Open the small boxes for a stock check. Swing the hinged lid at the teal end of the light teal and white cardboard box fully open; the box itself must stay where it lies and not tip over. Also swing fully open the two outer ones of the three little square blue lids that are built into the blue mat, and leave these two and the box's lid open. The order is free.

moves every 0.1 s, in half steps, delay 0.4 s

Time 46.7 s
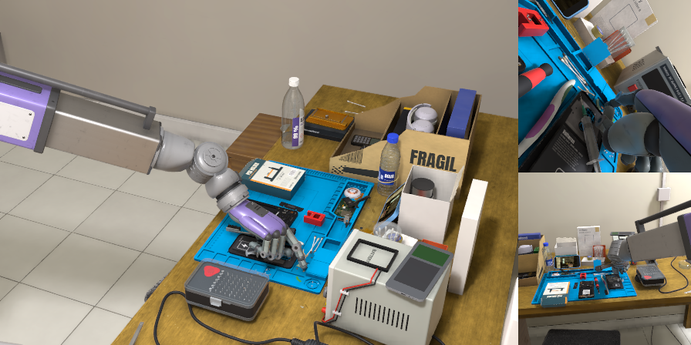C533 R507720506505595470592484465000t533578594i529609616m505529574r492526569l481528564e454666525

R507486497i500505498
R509484497
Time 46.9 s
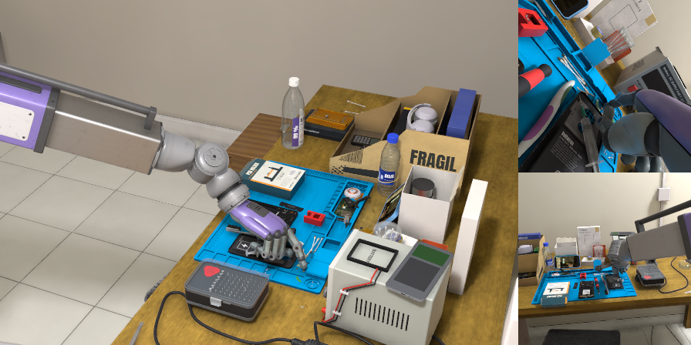C533 R508720506506595470592484465000t533578594i529608616m505529574r492526569l481528564e455666525

R513482494
R518480491
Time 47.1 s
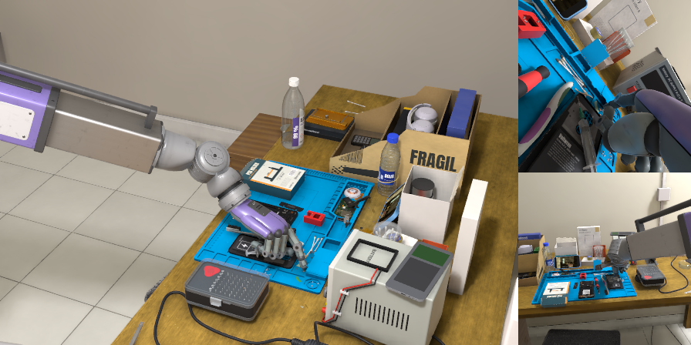C533 R508719506506595470592484465000t533578594i529606617m505529574r492526569l481528564e455665525

R524482489500500500500
R527484489
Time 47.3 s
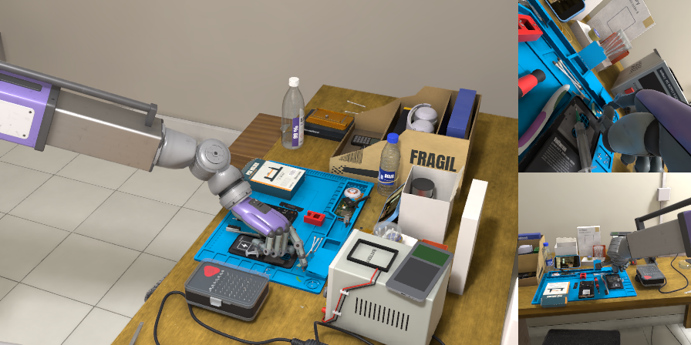C533 R509718506506595470592484465000t533578594i529604618m505529574r492526569l481528564e456664524

R525486488
R524490489i500499500
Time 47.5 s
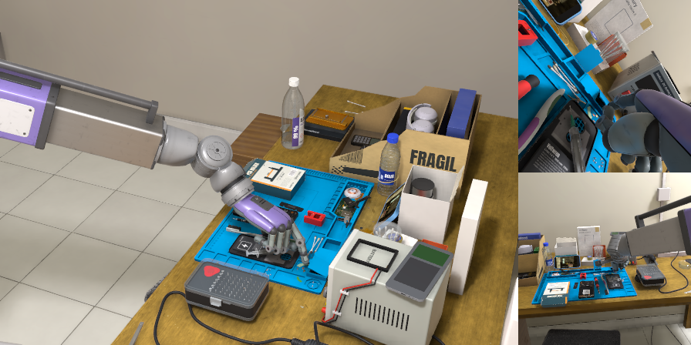C533 R510716505506595470592483466000t533578594i528607617m505529574r492526569l481528564e456663524

R522494493
R519496493
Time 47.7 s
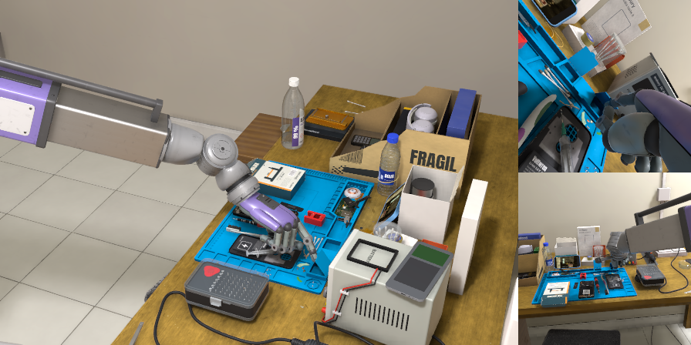C533 R513714504506595470592484465000t533578594i529611615m505529574r492526569l481528564e459661523

R516500494
R509500497
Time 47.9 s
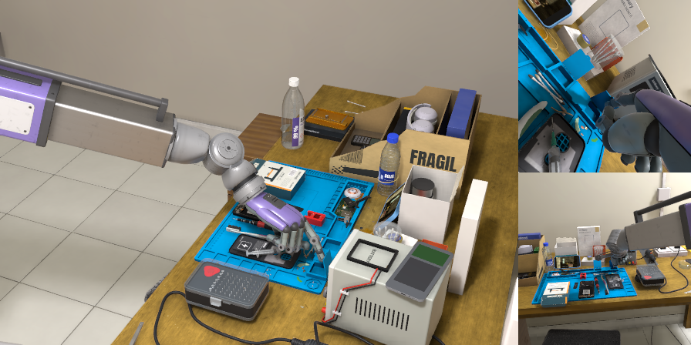C533 R516713502506595470592484466000t533578594i529611615m505529574r492526569l481528564e462660522

hold
hold
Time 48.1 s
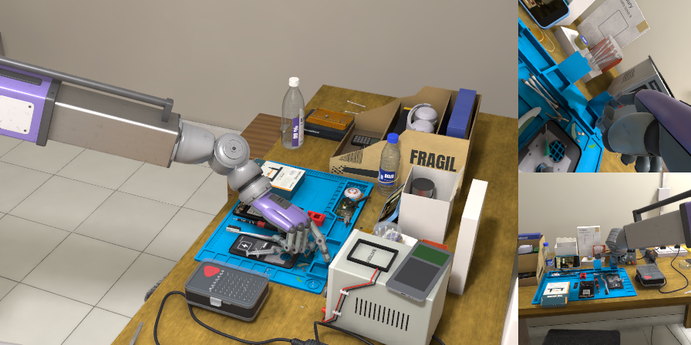C533 R518712502506595470592484466000t533578594i529610615m505529574r492526569l481528564e464660521

R484482506
R468462515i500501500
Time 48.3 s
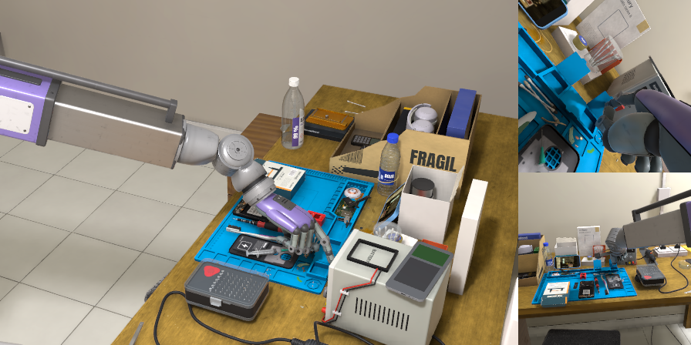C533 R520713501506595470592484466000t533578594i529609616m505529574r492526569l481528564e466660521

R455446532
R450440551
R449436560
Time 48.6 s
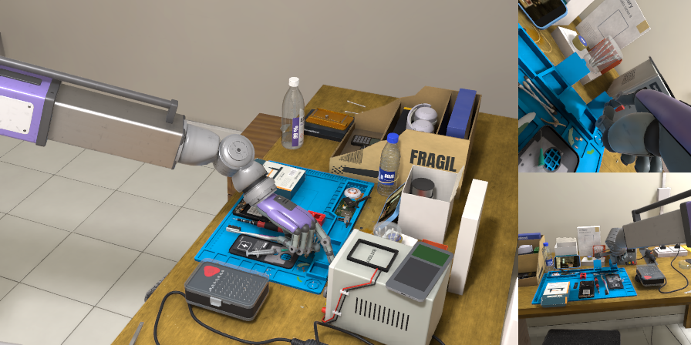C533 R520713501506595470592484466000t533578594i529609616m505529574r492526569l481528564e466660520

R451438556
R468462534
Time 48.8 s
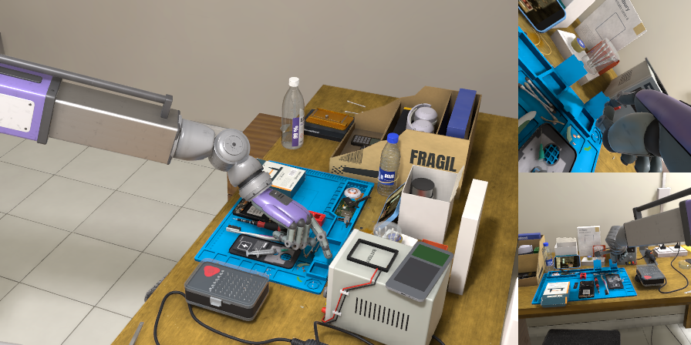C533 R517709502506595470592483466000t533578594i529610615m505529574r492526569l481528564e463657522

R487486513
hold
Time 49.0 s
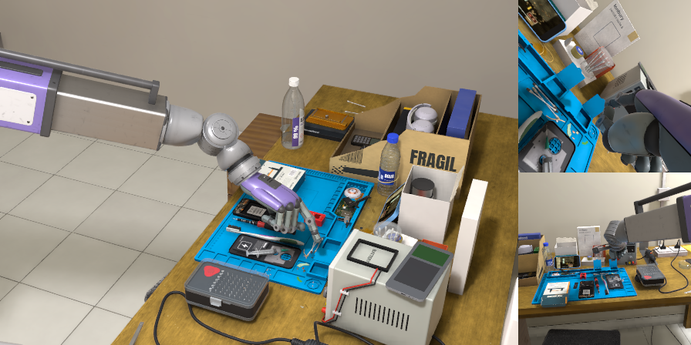C533 R512703508506595470592483466000t533578594i529610616m505529574r492526569l481528564e458651526

hold
hold
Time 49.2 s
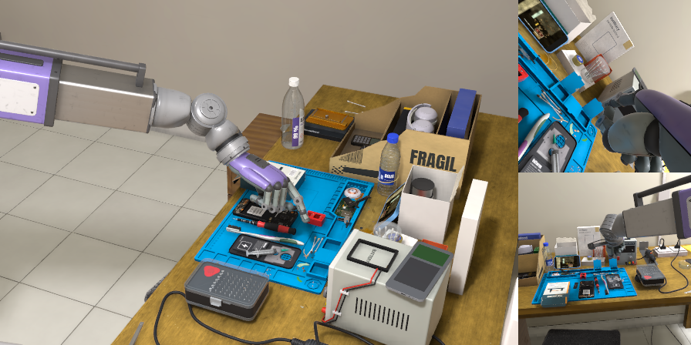C533 R507696514506595470592483466000t533578594i529610616m505529574r492526569l481528564e452646531

hold
Rt500492510i499504498m500502505r500500501
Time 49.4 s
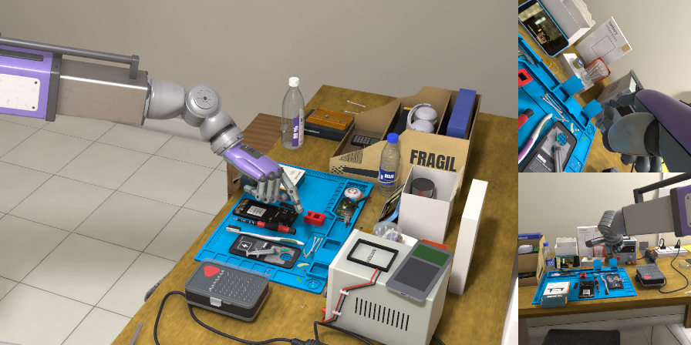C533 R505694515506595470592483465000t533578594i529610616m505529574r492526569l481528564e451644532

Rt499462529i496507496m500519527r499507518l500501505
Rt491419528i494515489m499554540r495538543l495519530
Rt485400504i494514488m499590525r494582539l490556538
Ri496512488m499579504r495591514l486586512
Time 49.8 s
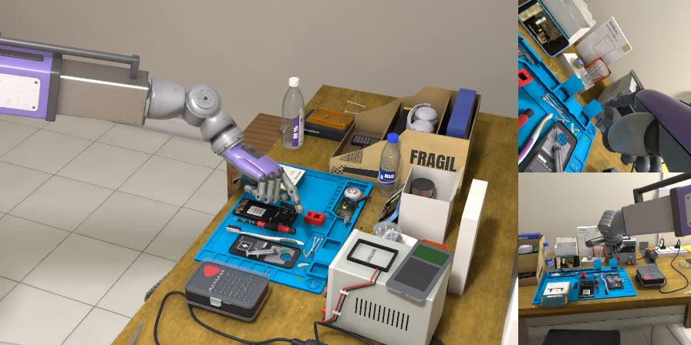C533 R505694515506595470592484466000t533578594i529610616m505529574r492526569l481528564e451644532

Rt494459483i498507493m499547490r500565492l492573488
Rt499483487m500518492r502528488l497540479
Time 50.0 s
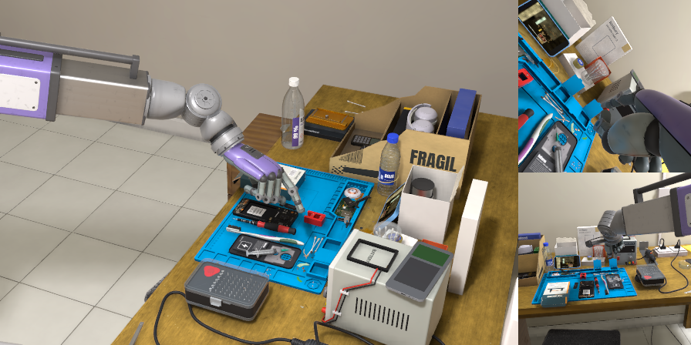C533 R505694515506595470592484466000t533568606i527614614m505533583r492527574l481528565e451644532

Rt497493493m500509495r502512493l500515485
Rr501508494l500507491
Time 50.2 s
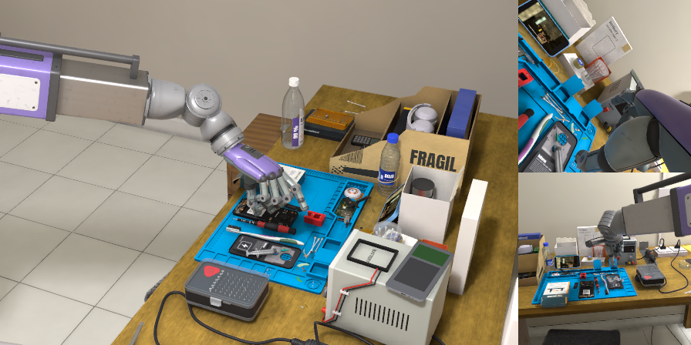C533 R505694515506595470592484466080t526507626i523624606m505580615r487562612l476546594e451644532

R497498508499500497500t496500498i500497503m500500501r500501500l502499501
R481498543502500489500t498505501i500493506m500494506r500494505l503494507
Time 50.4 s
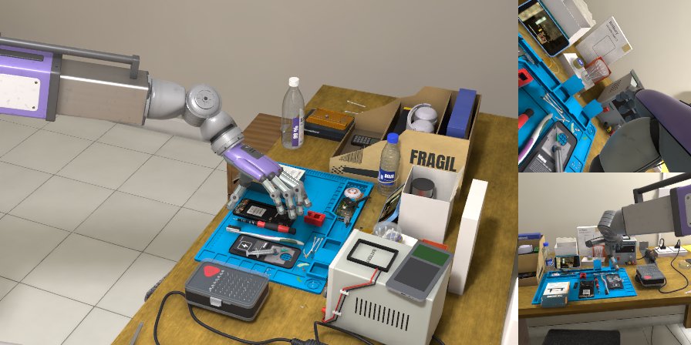C533 R505694515506595470592484466093t519470613i521629600m504623608r486619608l468608593e451644532

R463500581503500481500t499508504i500490508m500491508r500490509l503491510
R454500599504498476500t500509508i500489509m500489509r500489509l502492509
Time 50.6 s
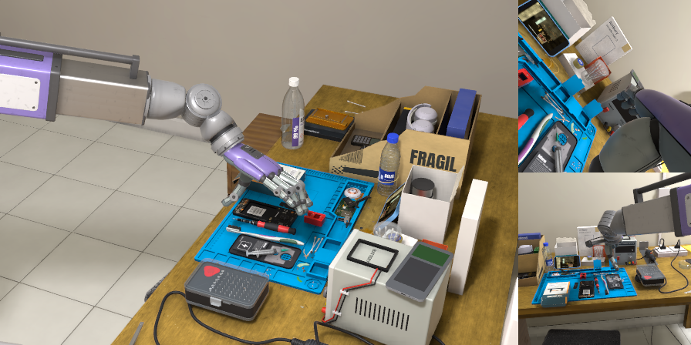C533 R505694515506595470592484466093t519464608i521631599m504629605r487627603l468620582e451644532

R455500600504498476500t500512508i500489508m500489508r500489508l501492508
R457502601505498477500t500511507i500489508m500489508r500489508l500491507
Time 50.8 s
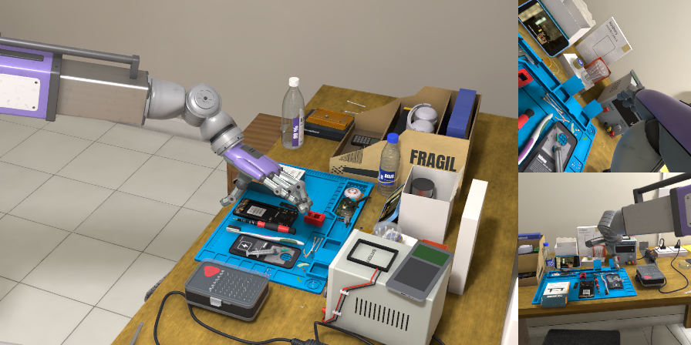C533 R505694516506595470592483466093t516463606i521630600m504631604r488631601l468622579e451644533

R456502603507498476500t500511505i500489507m500489507r500489507l500490507
R454500602507498476500i500489506m500489506r500489505l500491506
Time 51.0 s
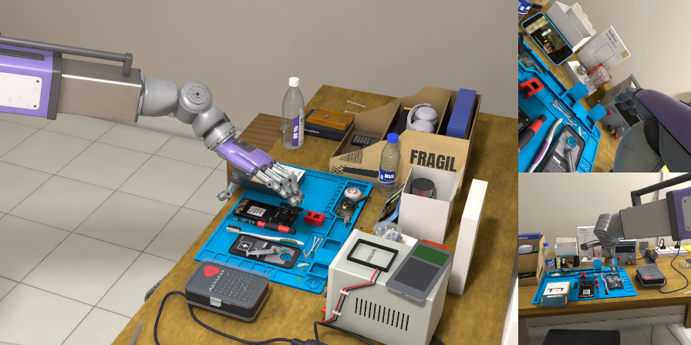C533 R502694524513595471591477465093t515467608i521624605m504626609r488625606l471617586e445646539

R455502600505498477500t500505502i500490505m500489504r500489503l501492505
R457502601504500476500t500503501i500490504m500489502r500489501l501493504
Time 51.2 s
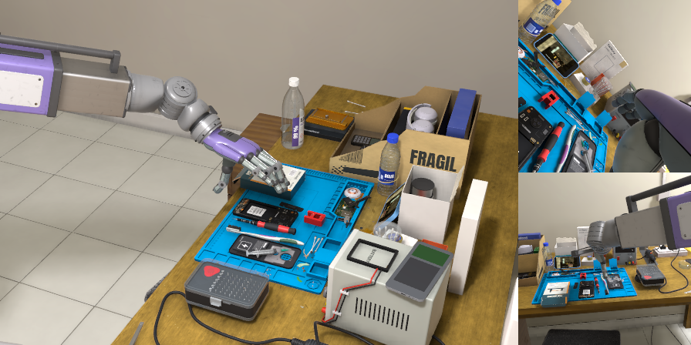C533 R497694535522594472589469466093t515473613i521617610m504619614r488618612l471612591e438648547

R462506597504500476500t500506503i500491503m500490501r500490500
R480524588499498476500t500509502i500492502m500490500r500490500l500497502
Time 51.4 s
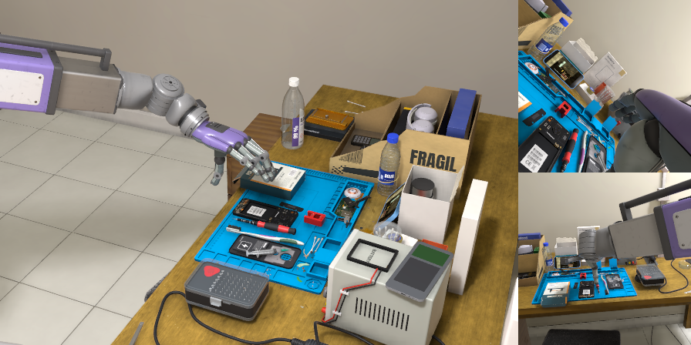C533 R493695546530592474586462466093t515481618i521611615m504612619r488611617l471606595e431651556

R500546579494498477500t500510501i500492502m500490500r500490500l500498501
R512554575489500476500t500510500i500491501m500489499r500490500l500498501
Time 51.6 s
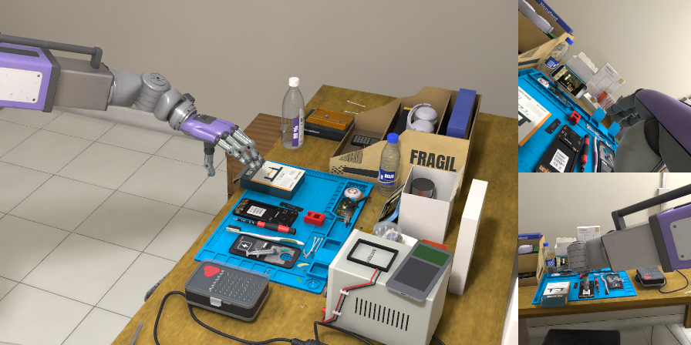C533 R489695557539589476582455466093t515485619i521604619m504605622r488604619l472600599e425654564

R514554569489500476500t500509500i500491501m500489500r500489500l500496502
R517554547489500473500t500510500i500492500m500494500r500495500l500493503
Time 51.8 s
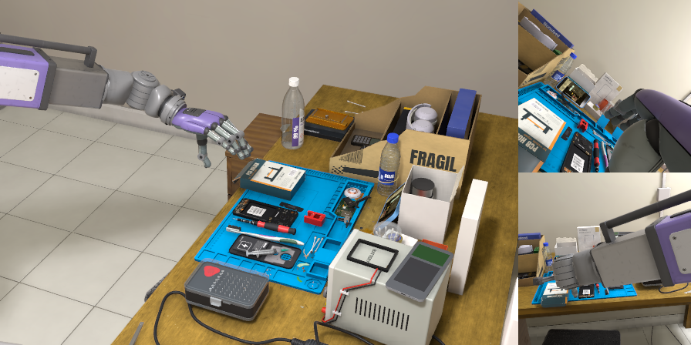C533 R485695568547585477578448465093t515487621i521598621m504598623r488597619l472596601e419657573

R519552522489500473500t500510500i500493500m500495500r500495500l500492503
R521544504491498477500t500511500i500494500m500496500l500491503
